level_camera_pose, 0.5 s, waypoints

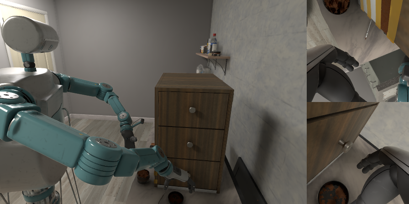R 107 586 618, 0 98 18, 100 1 -4, 93, tips 15 -7 124, 21 101 125, 4 101 125. L -84 446 685, 32 -17 -93, 6 -98 20, 93, tips 15 7 124, 21 -101 125, 4 -101 125. Camera 667, 0 30 95, 100 0 0
R527647405500598518600501496093t500500500i500500500m500500500 L479611421532483407506402520093t500500500i500500500m500500500

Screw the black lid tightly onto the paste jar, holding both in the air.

R526649405501598518600500496093 L479612421532483407506402520093t500501500
